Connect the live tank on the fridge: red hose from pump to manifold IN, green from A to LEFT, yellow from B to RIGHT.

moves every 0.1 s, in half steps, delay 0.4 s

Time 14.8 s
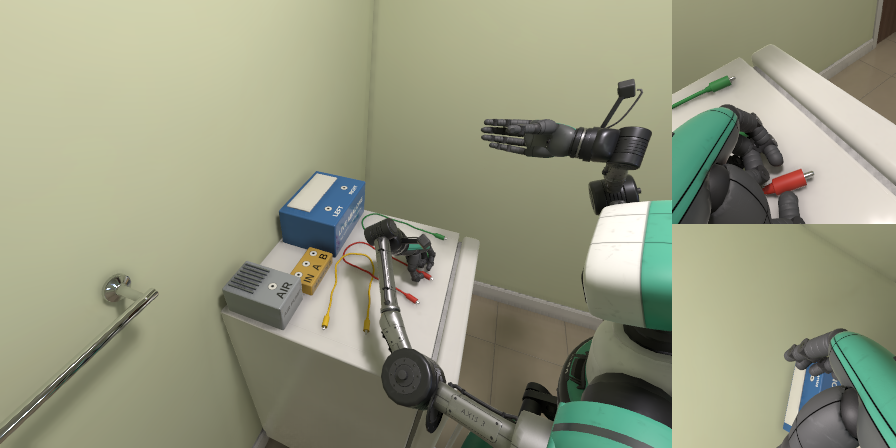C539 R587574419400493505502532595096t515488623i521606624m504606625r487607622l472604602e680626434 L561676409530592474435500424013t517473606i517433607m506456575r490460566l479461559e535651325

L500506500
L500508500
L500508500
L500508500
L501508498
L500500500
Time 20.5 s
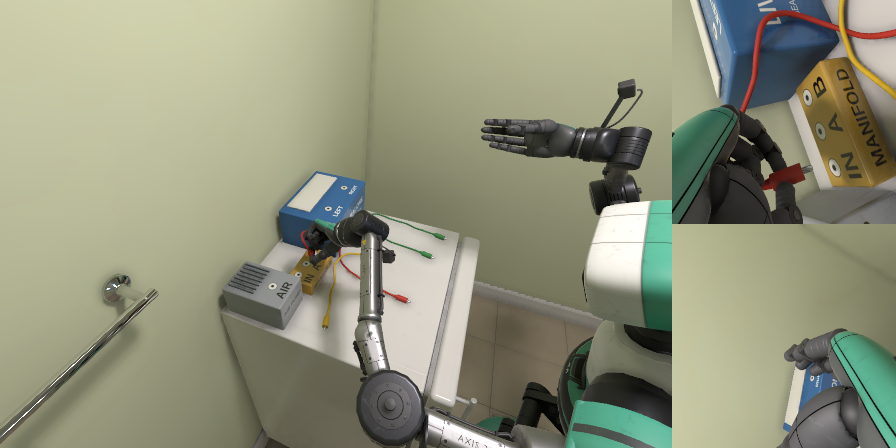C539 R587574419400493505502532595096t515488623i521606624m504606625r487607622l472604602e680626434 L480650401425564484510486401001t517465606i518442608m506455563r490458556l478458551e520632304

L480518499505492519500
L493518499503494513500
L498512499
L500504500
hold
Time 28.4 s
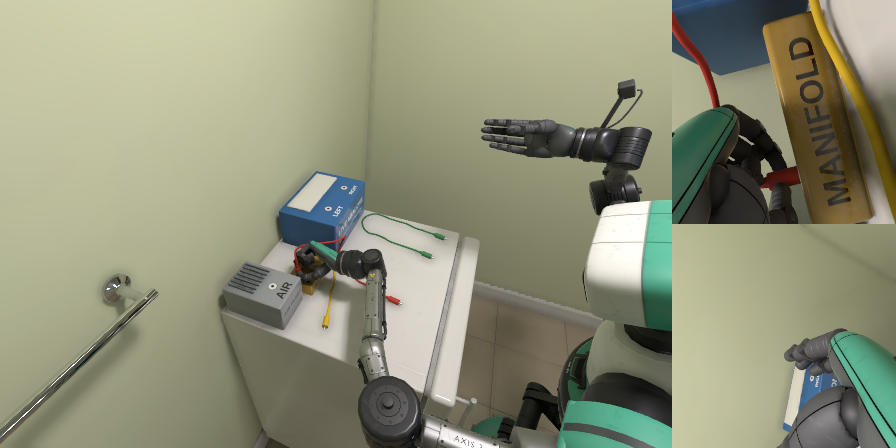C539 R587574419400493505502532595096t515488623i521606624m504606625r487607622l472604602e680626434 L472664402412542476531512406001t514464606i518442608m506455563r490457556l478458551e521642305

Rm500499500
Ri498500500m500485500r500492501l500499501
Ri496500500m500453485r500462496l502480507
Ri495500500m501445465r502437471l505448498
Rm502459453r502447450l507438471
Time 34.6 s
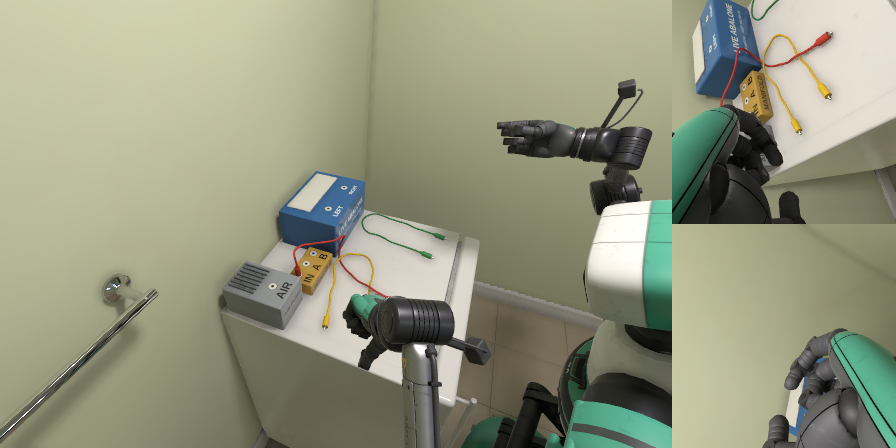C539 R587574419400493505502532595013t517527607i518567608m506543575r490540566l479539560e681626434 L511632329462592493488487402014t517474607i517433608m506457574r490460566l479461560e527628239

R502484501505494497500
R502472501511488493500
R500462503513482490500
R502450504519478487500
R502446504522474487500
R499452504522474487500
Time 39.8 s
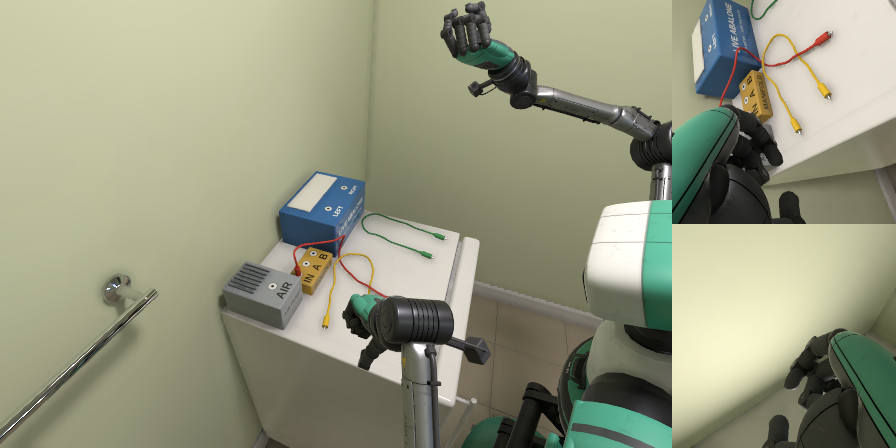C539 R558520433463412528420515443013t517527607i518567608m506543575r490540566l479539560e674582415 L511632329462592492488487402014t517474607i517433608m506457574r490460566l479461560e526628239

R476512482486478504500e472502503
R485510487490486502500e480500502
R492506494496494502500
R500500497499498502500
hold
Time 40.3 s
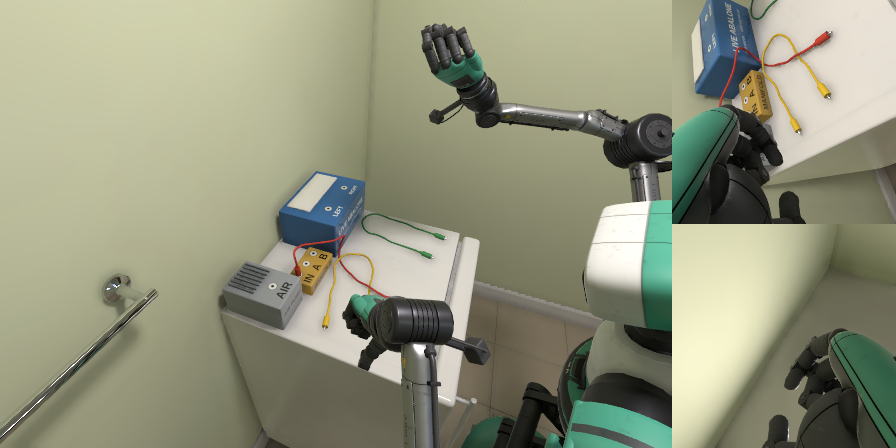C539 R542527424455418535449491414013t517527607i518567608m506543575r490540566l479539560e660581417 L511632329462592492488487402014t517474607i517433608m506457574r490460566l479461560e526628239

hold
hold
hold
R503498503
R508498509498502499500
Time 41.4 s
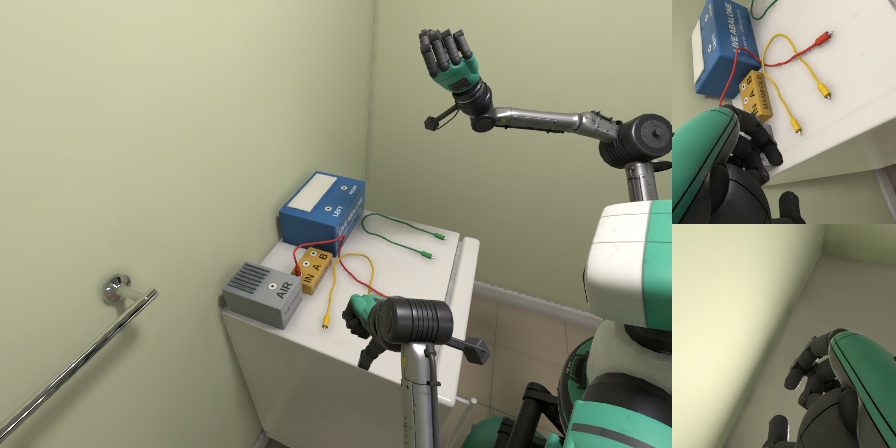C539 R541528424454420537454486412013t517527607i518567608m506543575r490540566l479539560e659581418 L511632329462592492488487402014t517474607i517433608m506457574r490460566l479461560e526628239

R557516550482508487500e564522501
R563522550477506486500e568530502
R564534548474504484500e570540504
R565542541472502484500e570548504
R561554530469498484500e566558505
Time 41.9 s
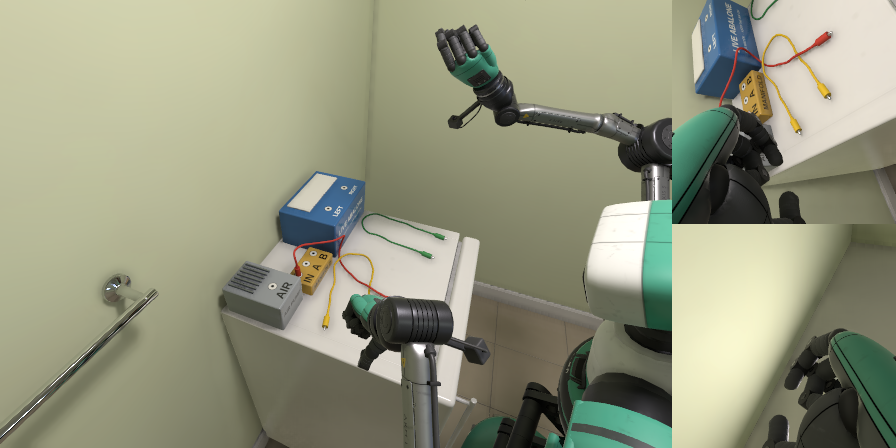C539 R553530437451429550445480419013t517527607i518567608m506543575r490540566l479539560e672584418 L511632329462592493488487402014t517474607i517433608m506457574r490460566l479461560e526628239

R552564515469492484500e562568507
R545572496469484482500e553576508
R535576474467476480500
R524580447469468482500
R513578425470460483500
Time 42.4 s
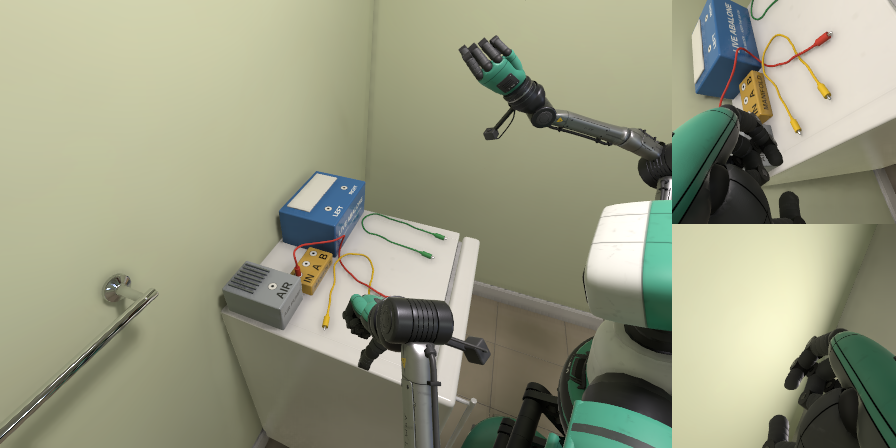C539 R569543447442451566441469425013t517527607i518567608m506543575r490540566l479539560e690596419 L511632329462592492488487402014t517474607i517433608m506457574r490460566l479461560e526628239

R507568420465454489500
R504550446448452500500e481598523 Le501500498
R494532492424452512500e460594526
R476522535401450522500e436596530 Le497498500
R455526564386450524500
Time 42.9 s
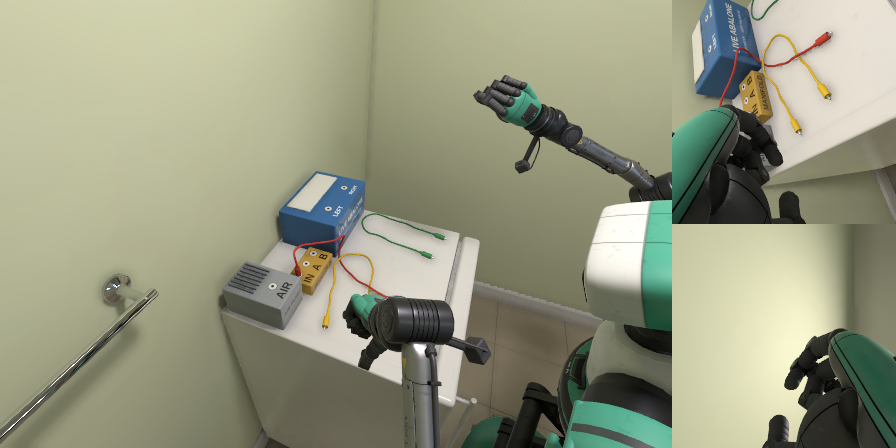C539 R576563437422477558454458422013t517527607i518567608m506543575r490540566l479539560e699620423 L511632329462592493488487402014t517474607i517433608m506457574r490460566l479461560e526628239

R427546575378450521500 L500504500498500499500
R398558569375450515500
R371574546376448506500e382558513
R348588514379446498500e372548503
R328598471384446489500e369534495
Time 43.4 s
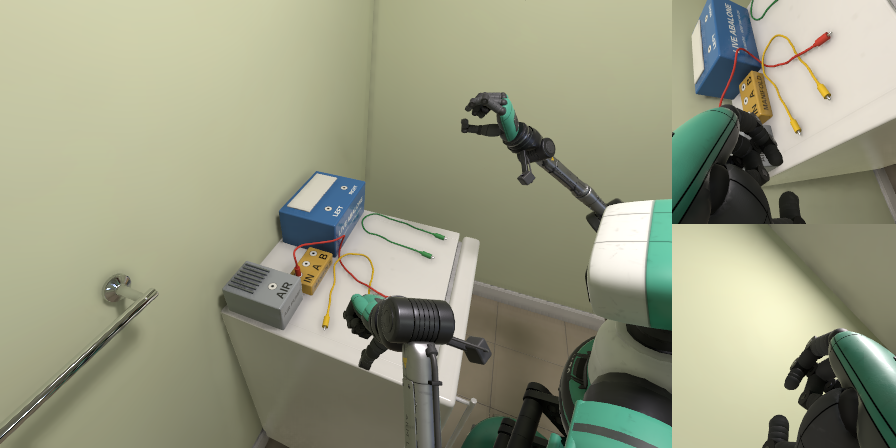C539 R569573436402499520495405470013t517527607i518567608m506543575r490540566l479539560e687644430 L511632329462592492488487402014t517474607i517433608m506457574r490460566l479461560e527628239

R319600427392446480500e367518485
R316608380401446469500
R324608343412450458500
R341610323429456448500
R365610330457470436500
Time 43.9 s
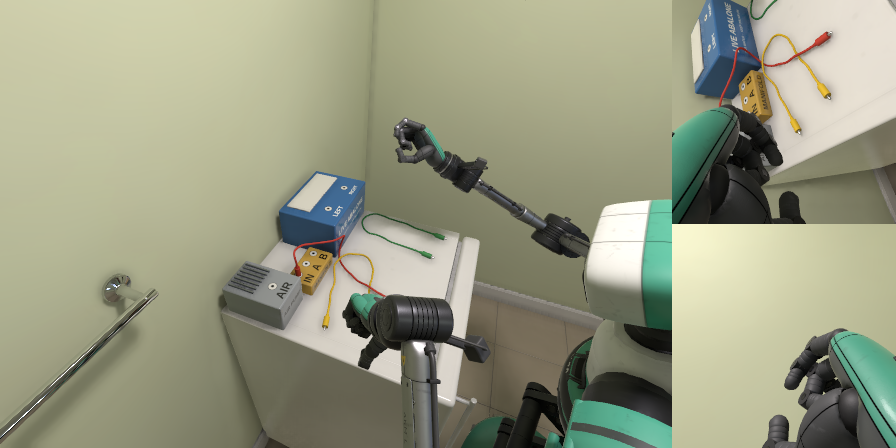C539 R535590439404497474486423562013t517527607i518567608m506543575r490540566l479539560e655658433 L511632329462592492488486402014t517474607i517433608m506457574r490460566l479461560e526628239

R398608363495480428500e399452455
R437596403525482430500e420452459
R470580433540478440500e440458463
R494564451542474449500e453462469
R509550455542468457500e462466471
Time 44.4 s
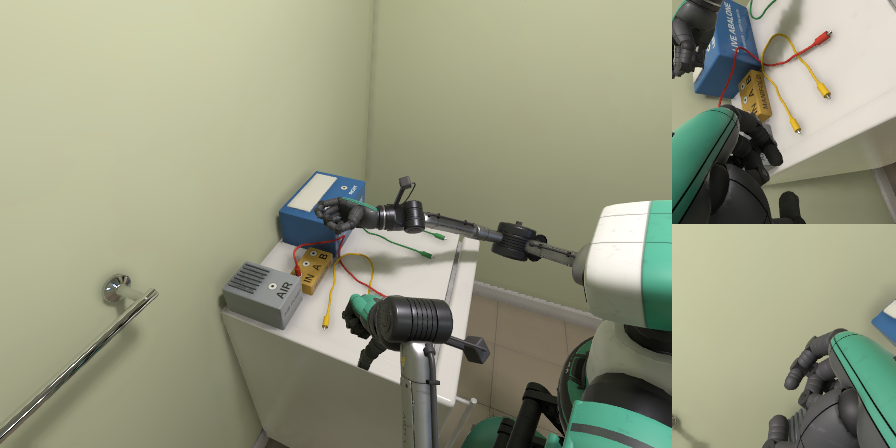C539 R489621394424506436435498576013t517527607i518567608m506543575r490540566l479539560e621656423 L511632329462592492488486402014t517474607i517433608m506457574r490460566l479461560e526628239

R516542459541464464500e468472473
R518532469539462472500e474476475
R519526480535462480500e481480479
R520520488533464486500e486484483
R518518494529466490500e487490487
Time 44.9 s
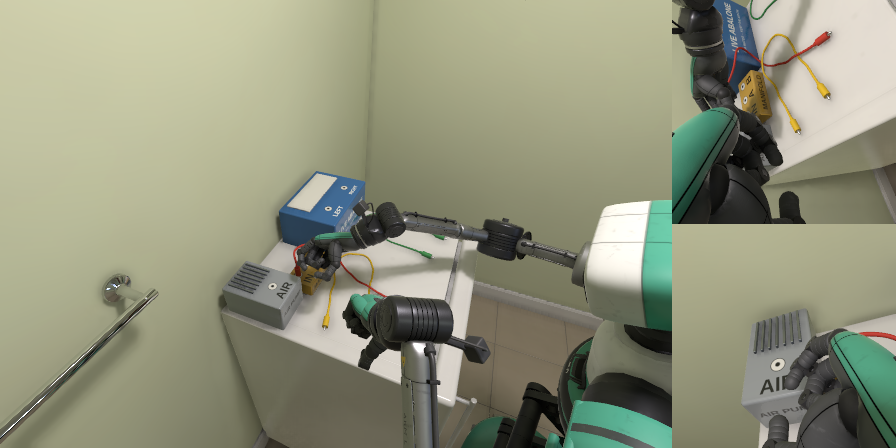C539 R485641377454560434421507561013t517527607i518567608m506543575r490540566l479539560e605646413 L511632329462592492488486402014t517474607i517433608m506457574r490460566l479461560e526628239

R514516502526470493500e491494489
R510514506524472496500e492496491
R509510508521474500500e495494493
R509510508520478498500e495498493
R508508506517482498500
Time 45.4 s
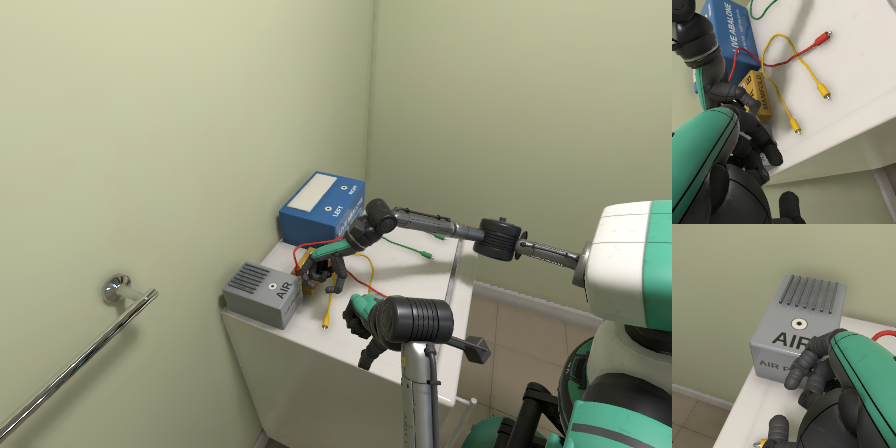C539 R491649373484583447406504535013t517527607i518567608m506543575r490540566l479539560e599641408 L511632329462592492488486402014t517474607i517433608m506457574r490460566l479461560e526628239

R506508505513484500500
R503504505510486501500
R505504504508490499500
R504502501506494499500
hold
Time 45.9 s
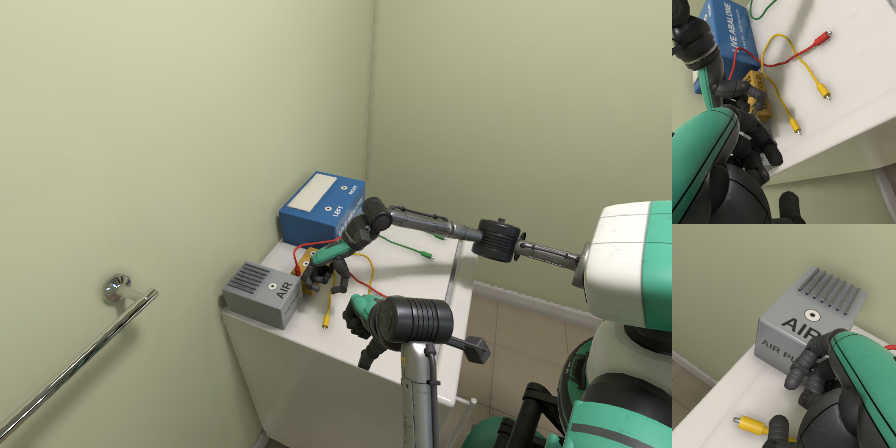C539 R493652376494592461401501516013t517527607i518567608m506543575r490540566l479539560e598640406 L511632329462592492488487402014t517474607i517433608m506457574r490460566l479461560e526628239

hold
R500506500
R500516500
R502532501
R502544501
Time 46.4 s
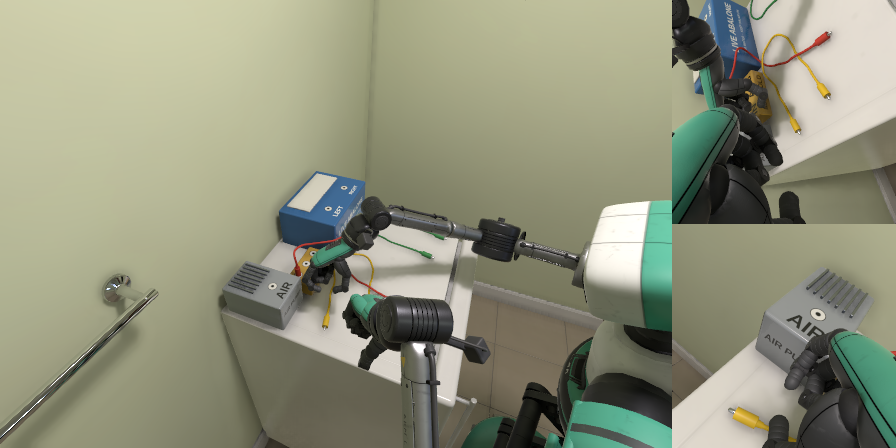C539 R494653376497594466400500509013t517527607i518567608m506543575r490540566l479539560e598640406 L511632329462592492488487402014t517474607i517433608m506457574r490460566l479461560e526628239

R500552500
R500550500
R501538498
R503522500
R502510501
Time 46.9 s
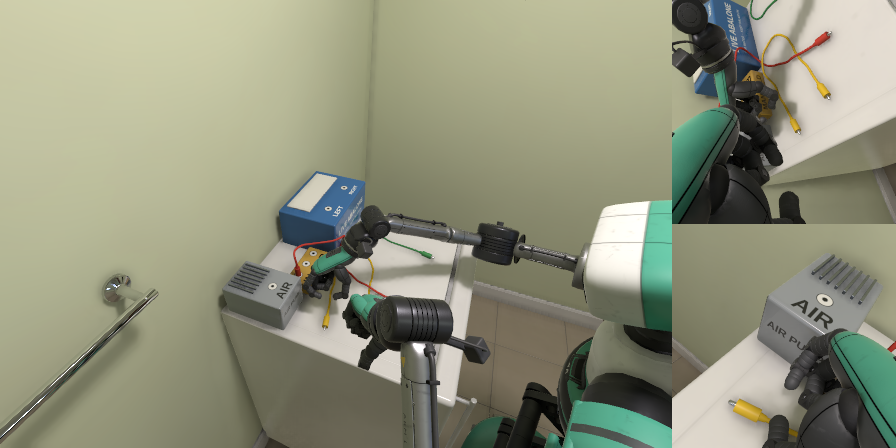C539 R494661377497594466400500510013t517527607i518567608m506543575r490540566l479539560e599643406 L511632329462592492488487402014t517474607i517433608m506457574r490460566l479461560e526628239

hold
R500500500
hold
R500498497
R501498493
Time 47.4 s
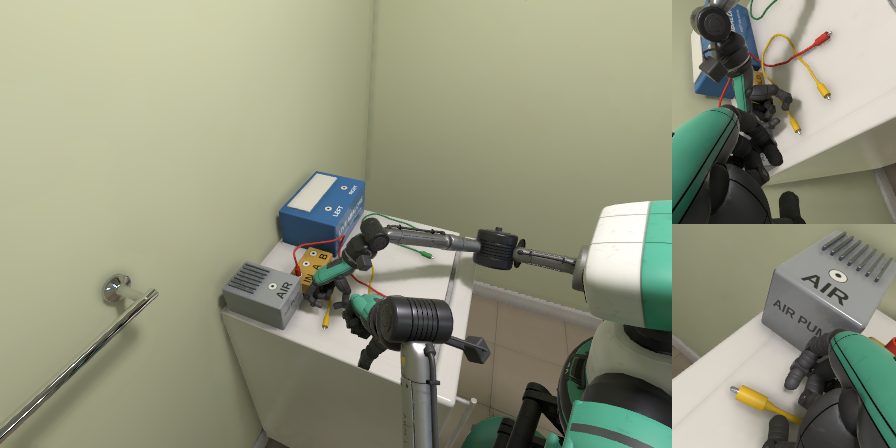C539 R494668377497594466400500510013t517527607i518567608m506543575r490540566l479539560e600648407 L511632329462592492488487402014t517474607i517433608m506457574r490460566l479461560e526628239

R500500487497504500500
R498504480494506501500
R498508475492506501500
R499512476493506502500
R500514482494506501500
R499512489
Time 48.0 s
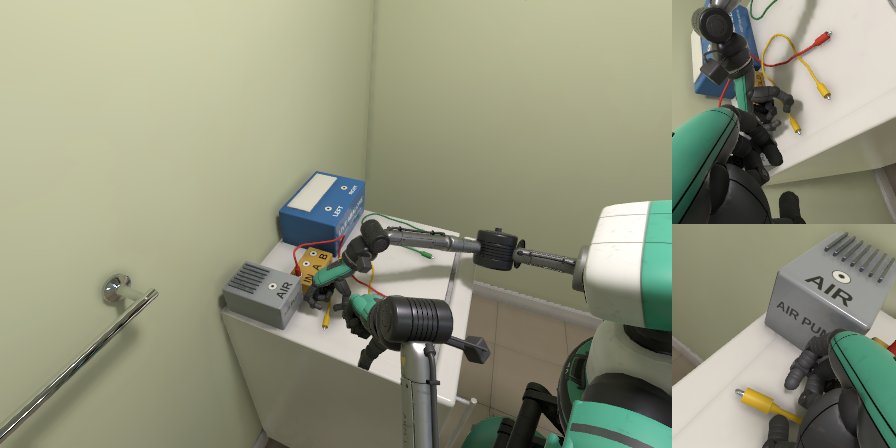C539 R494668375496593464401500511013t517527607i518567608m506543575r490540566l479539560e600648406 L511632329462592492488487402014t517474607i517433608m506457574r490460566l479461560e526628239

R499510494
hold
hold
hold
hold
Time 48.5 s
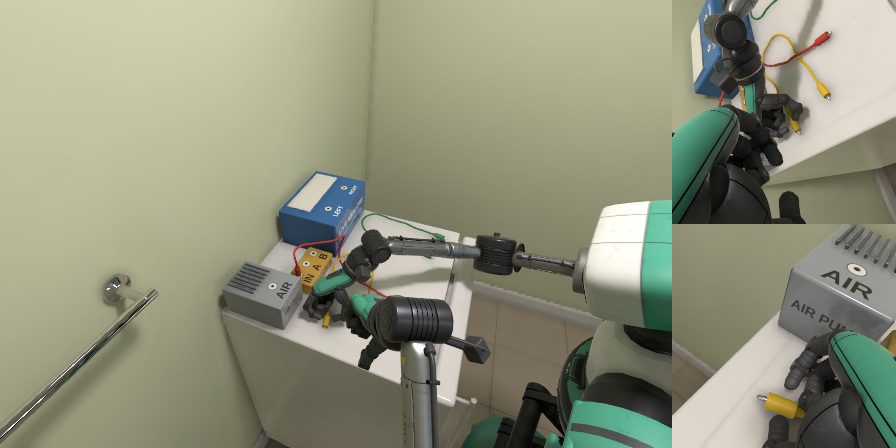C539 R493672370494591460401500515013t517527607i518567608m506543575r490540566l479539560e600652405 L511632329462592492488487402014t517474607i517433608m506457574r490460566l479461560e526628239

hold
R500504500
R500508500
R502510501
R502508501
R500508500
R501508498
R501508498
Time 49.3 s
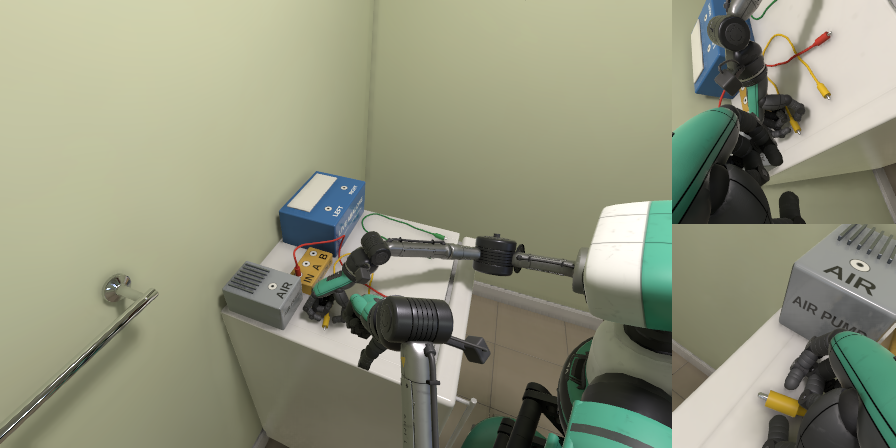C539 R493673370494591460401500515013t517527607i518567608m506543575r490540566l479539560e600652405 L511632329462592492488487402014t517474607i517433608m506457574r490460566l479461560e526628239

R500508500
R500498500
Ri499500500
hold
hold
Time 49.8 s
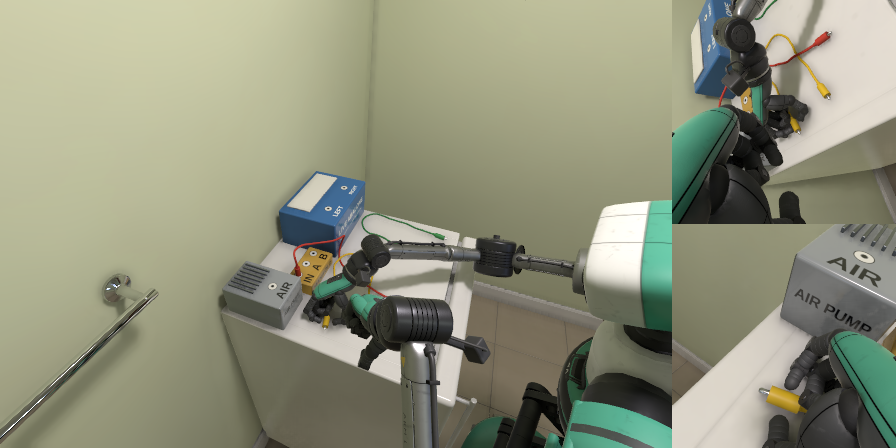C539 R493675370494591460401500515013t517527607i518567608m506543574r490540566l479539560e601653405 L511632329462592492488487402014t517474607i517433608m506457574r490460566l479461560e526628239

hold
hold
hold
hold
Rt500503499i500497500
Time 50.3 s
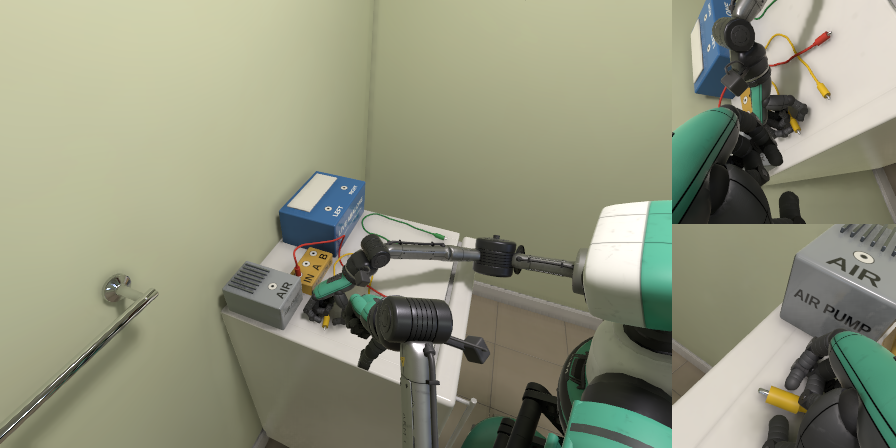C539 R493675370494591460401500515013t517527607i517567608m506543575r490540566l479539560e600653405 L511632329462592492488487402014t517474607i517433608m506457574r490460566l479461560e526628239

R500500500499500502500t500505499i500495500
hold
Rt500503500i501495500
Ri501495500
Rt500501500i501495500
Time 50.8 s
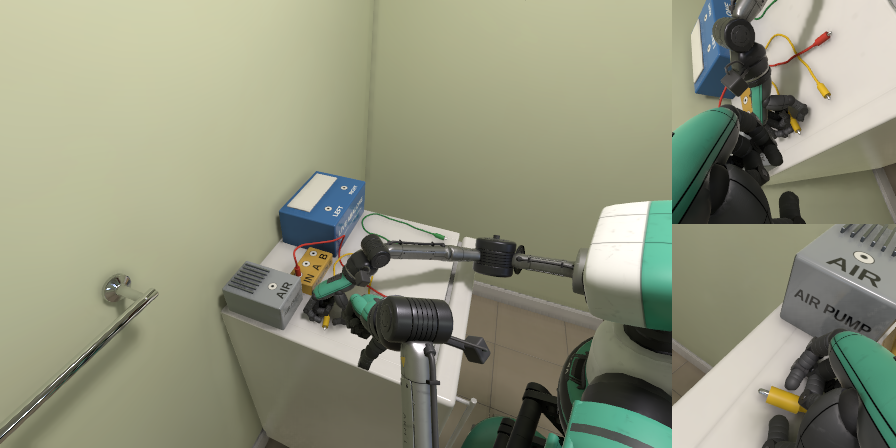C539 R493675370494591460401500515013t517527607i517567608m506543575r490540566l479539560e600653405 L511632329462592492488487402014t517474607i517433608m506457574r490460566l479461560e526628239

Rt500502500i500499500
Rt501508496i501492495m500500498r500500499l500500499
Rt502517490i503483489m500500497r500500497l500500497
Rt503524484i505477482m500500497
Rt503523485i505478484m500500497r500500497l501500497
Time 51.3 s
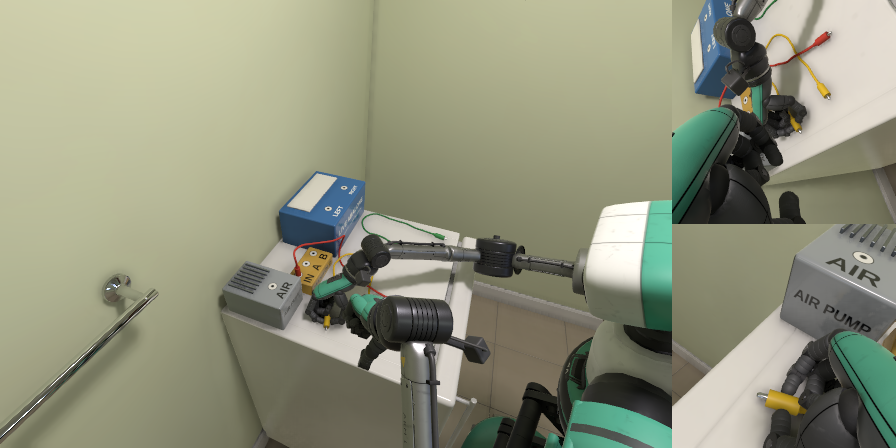C539 R493675370494591459401500515004t517532606i518559608m506543574r490540566l479539560e601654405 L511632329462592492488487402014t517474607i517433608m506457574r490460566l479461560e526628239

Rt504524484i505477484m500500497r500500497l501501498
Rm500500497l501501498
Rm500500497r500500497l500500498
hold
R503496500t503523484i506476483m500500497r500501497l500500498
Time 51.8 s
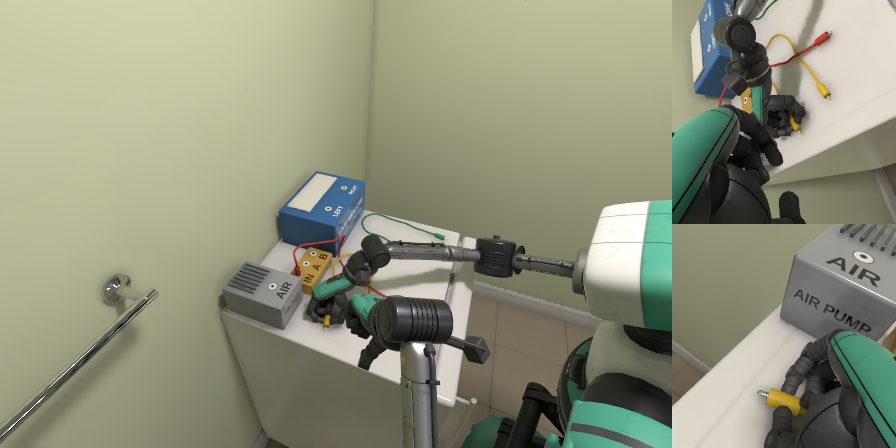C539 R493675370494591459401500515001t518535605i519558607m506543571r490540563l479539557e601654405 L511632329462592492488487402014t517474607i517433608m506457574r490460566l479461560e526628239

R504488501502500501500
R509474508504500501500i506476482m500500497r500501498l500501498
R517462517510498501500
R531448528516498500500
R540436539520496501500m500501499r500501499l500501499
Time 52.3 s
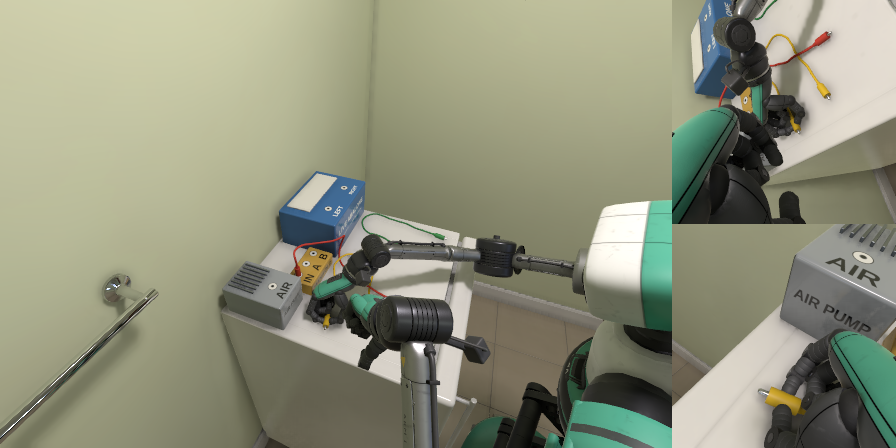C539 R493675370494591459401500515000t518536606i518558608m506543567r490540559l479540554e601654405 L511632329462592492488487402014t517474607i517433608m506457574r490460566l479461560e526628239

R547434550524496502500
R548436558528494500500
R544444566533494501500m500501499r499502499
R543450570536492501500
R542454574537492502500e535462537
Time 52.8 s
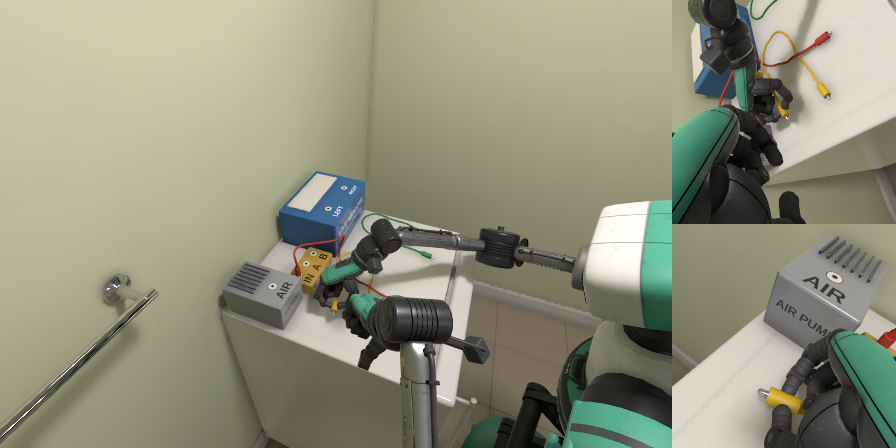C539 R499664376493595470401497514000t518535606i518558608m507544564r490541557l478541552e604649411 L511632329462592492488487402014t517474607i517433608m506457574r490460566l479461560e526628239

R542456574538492501500
R539458575538494501500
R537460575537494502500
R531460578537492502500
R526462579538492501500
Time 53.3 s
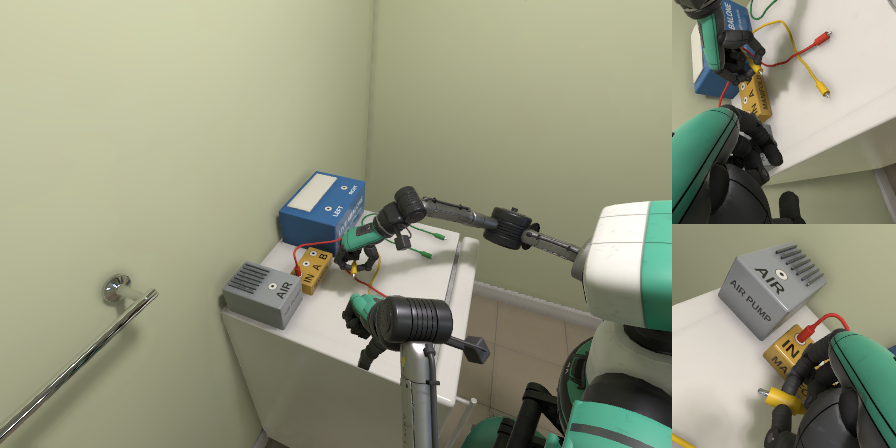C539 R511650394491600499401491507001t518535606i518558608m506545562r490543556l478542551e612641421 L511632329462592492488487402014t517474607i517433608m506457574r490460566l479461560e526628239

R516464581538494501500
R506466583537494502500
R499466585537494502500
R496468586537494502500
R495468584537492502500e519482508
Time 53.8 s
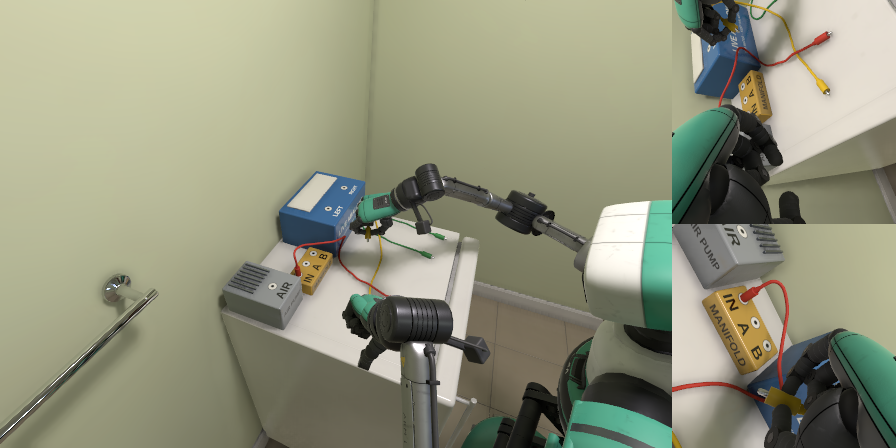C539 R520640416488594533401488497001t518535606i518558608m506545562r490543556l478542551e621634428 L511632329462592492488487402014t517474607i517433608m506457574r490460566l479461560e526628239

R492472584534492503500
R486476585534494503500
R478484586534494503500
R469490587531494503500
R463492589531494503500
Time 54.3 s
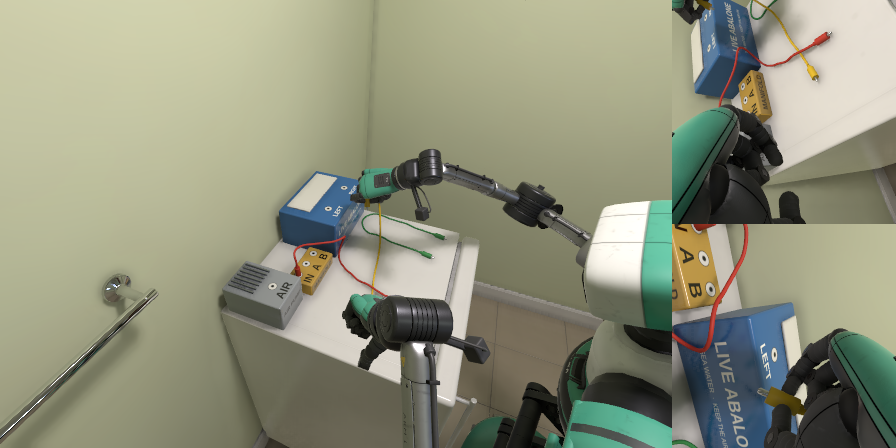C539 R519630440483577561401489487001t519535606i518558608m506545562r490543556l478542551e626630430 L511632329462592492488487402014t517474607i517433608m506457574r490460566l479461560e526628239

R458494590533494504500
R458494588531492503500
R463496576527494502500
R470496561523496504500
R479498540516496503500
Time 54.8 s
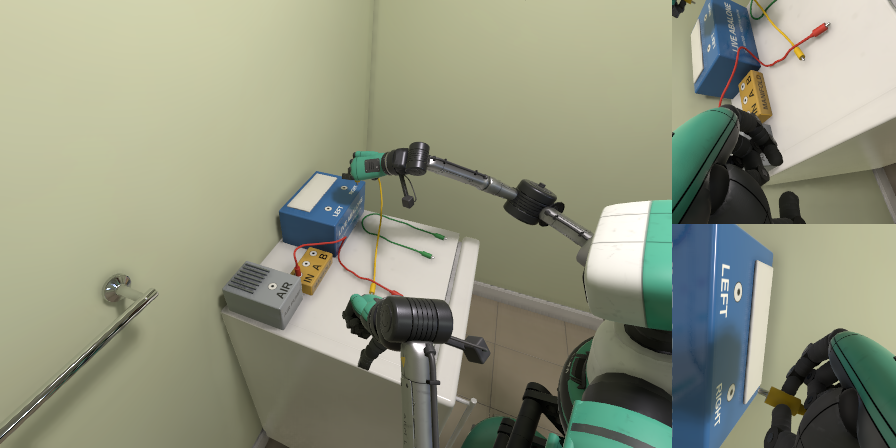C539 R512625464479556580402492480001t519535606i518558608m506545562r490543556l478542551e624628430 L511632329462592492488486402014t517474607i517433608m506457574r490460566l479461560e526628239

R488498524512496502500
hold
R500500503
Rt502523484
hold
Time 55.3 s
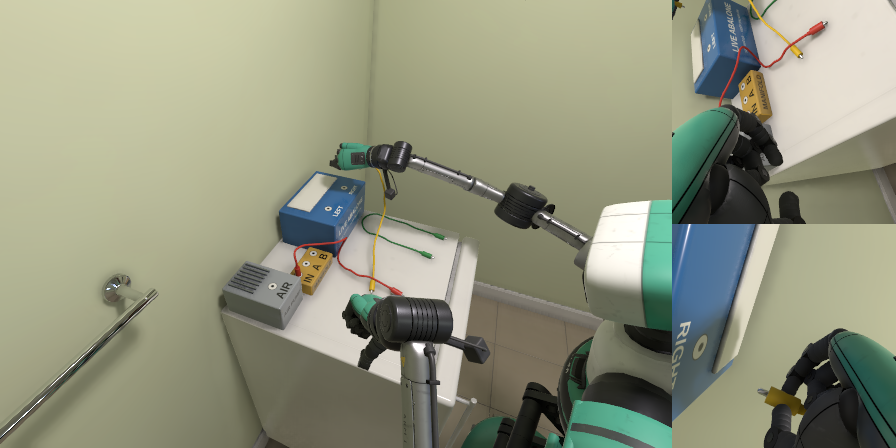C539 R503623483474536590403495474001t519535606i518558608m506545562r490543556l478542551e616628425 L511632329462592492488486402014t517474607i517433608m506457574r490460566l479461560e526628239

hold
hold
hold
hold
hold
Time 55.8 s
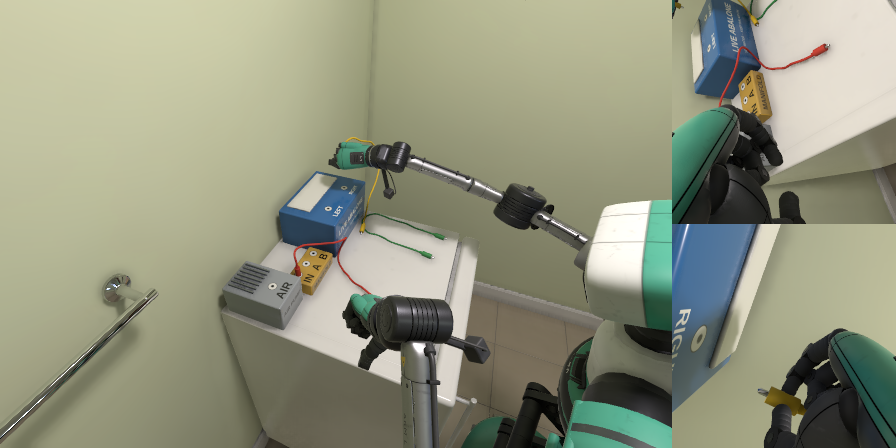C539 R503623484473534590404495473001t519535606i518558608m506545562r490543556l478542551e616628425 L511632329462592492488487402014t517474607i517433608m506457574r490460566l479461560e526628239

hold
hold
hold
hold
hold
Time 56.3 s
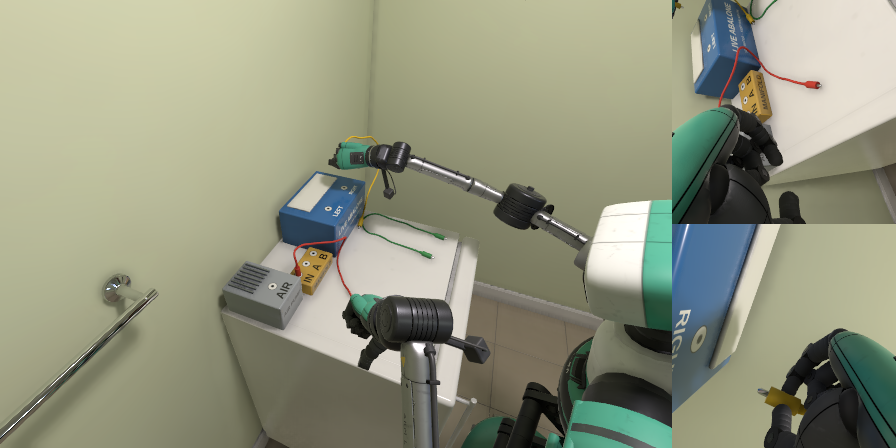C539 R503623484473534590404495473001t519535606i518558608m506545562r490543556l478542551e616628425 L511632329462592492488487402014t517474607i517433608m506457574r490460566l479461560e526628239

hold
hold
hold
hold
R501506490
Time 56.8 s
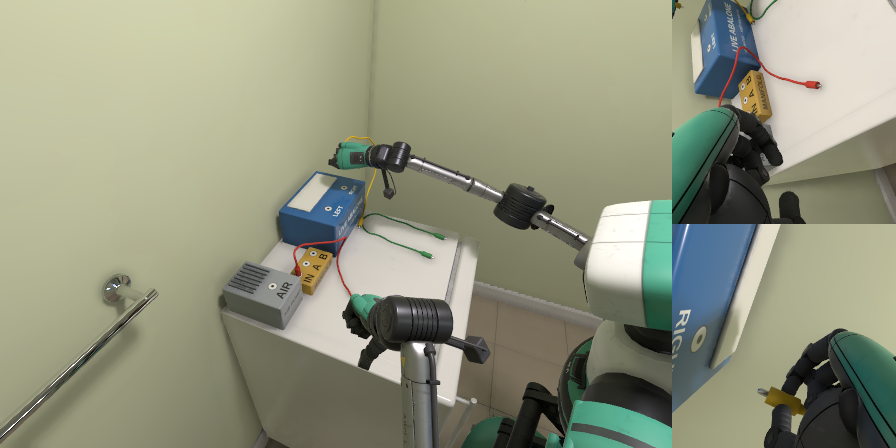C539 R503623484473534590404495473001t519535606i518558608m506545562r490543556l478542551e616628425 L511632329462592492488487402014t517474607i517433608m506457574r490460566l479461560e526628239

R503516481503500500500
R504532470504498498500e523516516
R506542461504498498500t501523484i506476481
R507542467
R504532477503498500500
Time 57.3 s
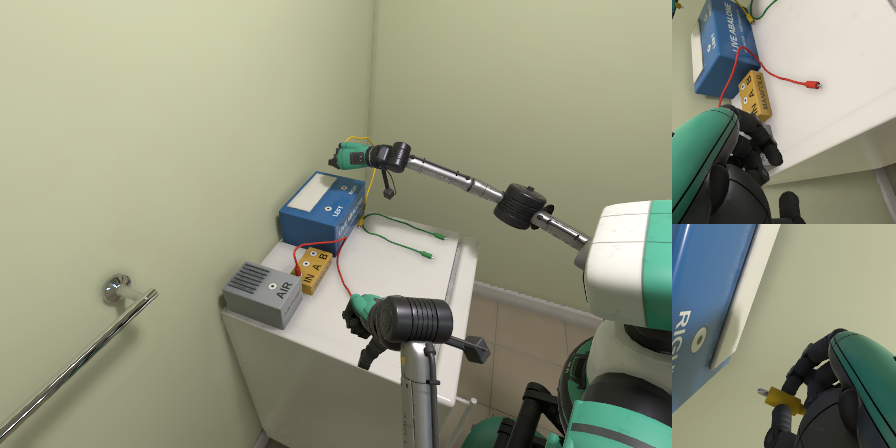C539 R502623483473534590404495473001t519535606i518558608m506545562r490543556l478542551e616628425 L511632329462592492488487402014t517474607i517433608m506457574r490460566l479461560e526628239

R502522488
R501514496
R502512501
R500512500
R500512500
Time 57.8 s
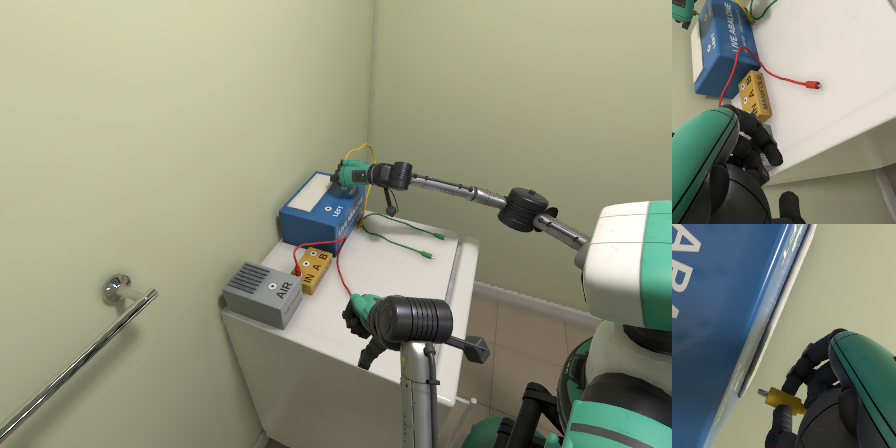C539 R504632476472532591404497472001t518536606i518558608m506545562r490543556l478542551e622634428 L511632329462592492488487402014t517474607i517433608m506457574r490460566l479461560e526628239

R501512498
hold
R502506501
hold
hold
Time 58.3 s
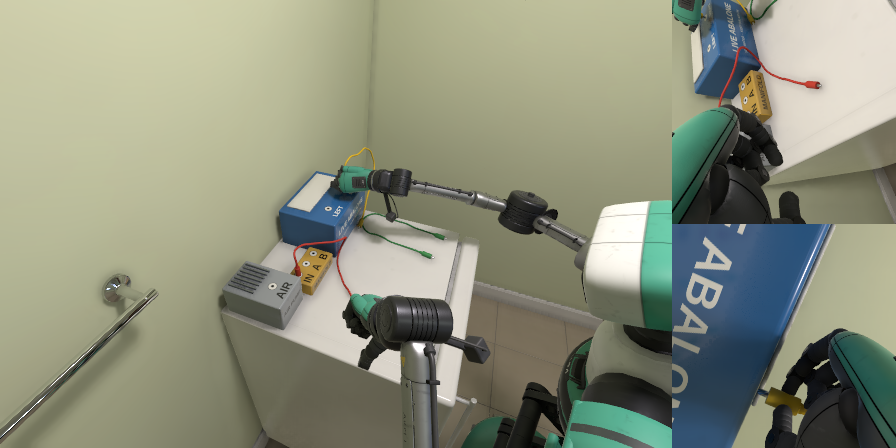C539 R504637475472531591404497471001t518536606i518558608m506545562r490543556l478542551e622636429 L511632329462592492488487402014t517474607i517433608m506457574r490460566l479461560e526628239

hold
hold
hold
hold
hold
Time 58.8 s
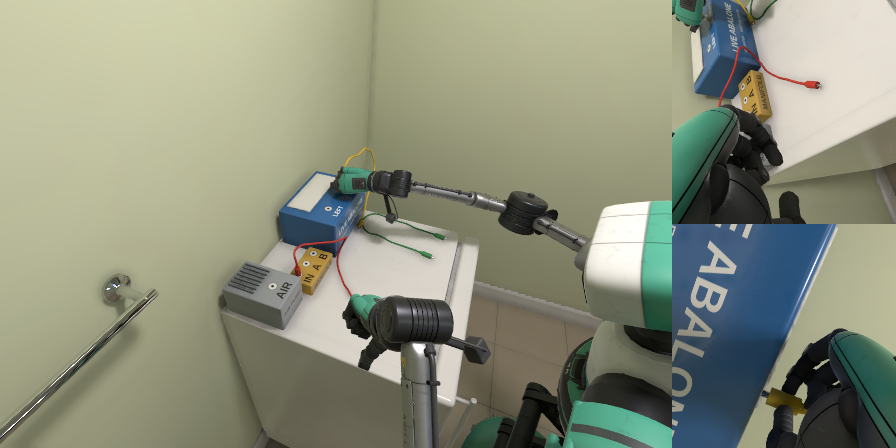C539 R504637475472531591404497471001t517536606i518558608m506545562r490543556l478542551e622636429 L511632329462592492488487402014t517474607i517433608m506457574r490460566l479461560e526628239

R502506501
R503510503
R503516503
R503522503
R502526504
R503528505
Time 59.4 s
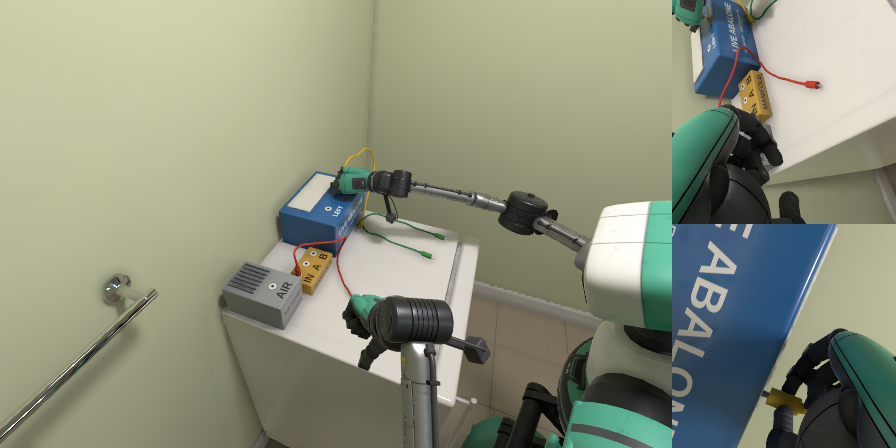C539 R504637475472531591404497471001t517536606i518558608m506545562r490543556l478542551e622636429 L511632329462592492488487402014t517474607i517433608m506457574r490460566l479461560e526628239

R503526505
Rt507523484i506475482
hold
hold
R502528507
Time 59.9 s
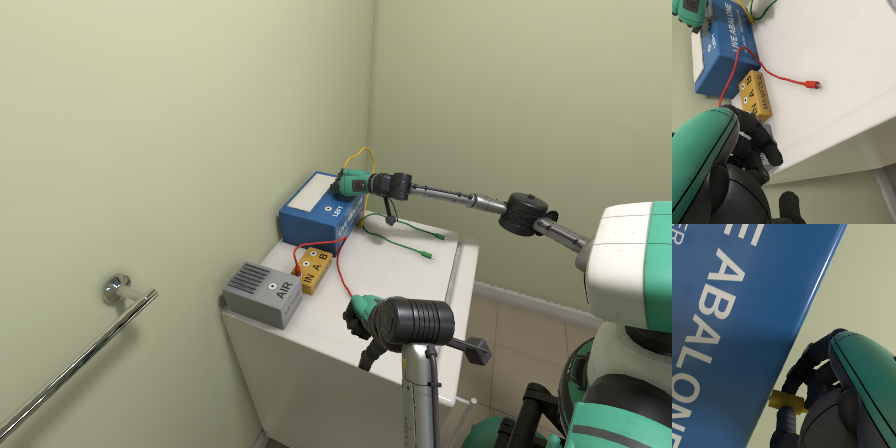C539 R503638474471530591404496471001t514536605i518559608m506545562r490543556l478542551e623637429 L511632328462592492488487402014t517474607i517433608m506457574r490460566l479461560e526628239

R502530507
R502532507
R502530507498502496500
hold
hold
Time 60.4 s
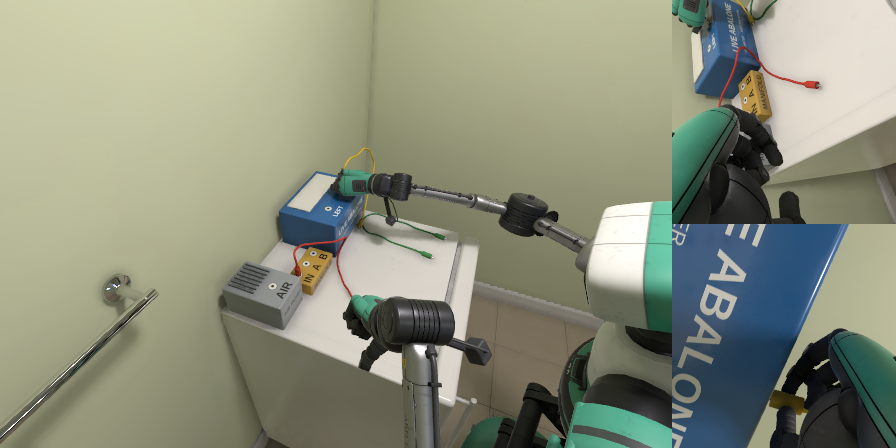C539 R504639474471530591404496471001t514536606i518559608m506545562r490543556l478542551e623637429 L511632328462592492488487402014t517474607i517433608m506457574r490460566l479461560e526628239

R502520507
R502512507
R502506507
R502500507
hold
hold
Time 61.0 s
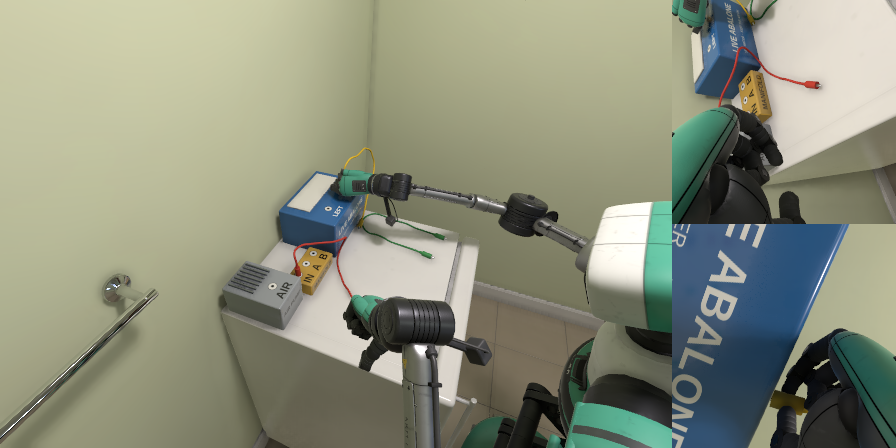C539 R504639474471531591404496471001t514536606i518559608m506545562r490543556l478542551e622637429 L511632328462592492488487402014t517474607i517433608m506457574r490460566l479461560e526628239

hold
hold
R502506504
R503508505
R505514504
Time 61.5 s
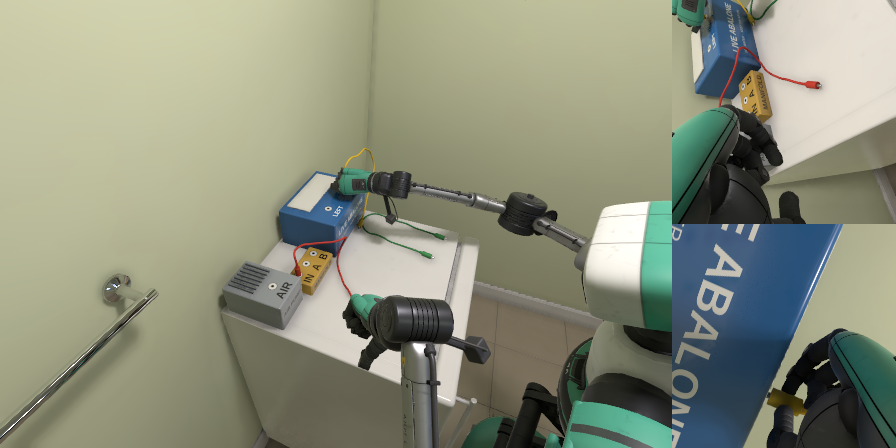C539 R504638475472531591404497471001t517536606i518558608m506545562r490543556l478542551e622637429 L511632329462592492488487402014t517474607i517433608m506457574r490460566l479461560e526628240

R505520504
R502524504t504523483
R502526507
R502526507
hold
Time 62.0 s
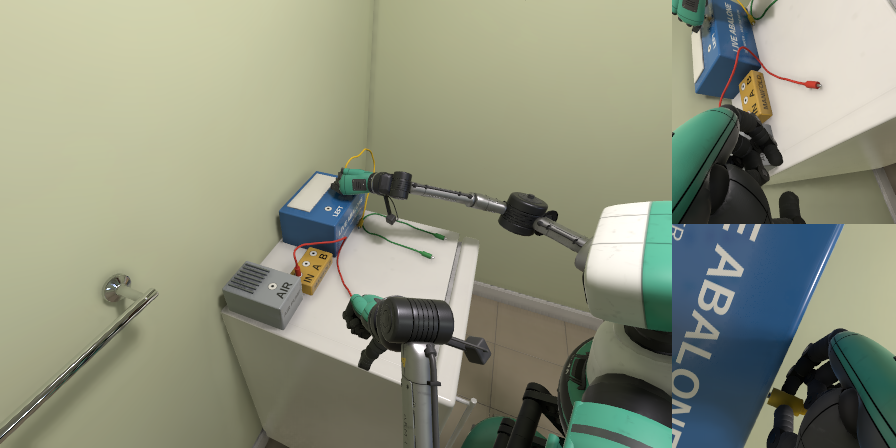C539 R504638475472531591404497471001t517536606i518558608m506545562r490543556l478542551e623637429 L511632328462592492488487402014t517474607i517433608m506457574r490460566l479461560e526628239

hold
hold
hold
R502528507
R502530507
